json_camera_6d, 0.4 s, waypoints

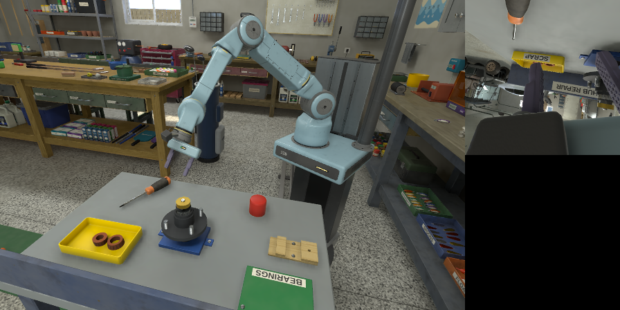R -206 33 797, -38 92 -4, 92 38 -1, 54. Camera 505, 3 -89 -46
{"arm": {"position": [-0.206, 0.033, 0.797], "rotation": [-0.007, 0.040, 0.999, 0.924, 0.383, -0.009], "gripper": 0.054}}

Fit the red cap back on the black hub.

{"arm": {"position": [-0.116, 0.044, 0.750], "rotation": [-0.504, -0.256, 0.825, 0.816, 0.170, 0.552], "gripper": 0.064}}
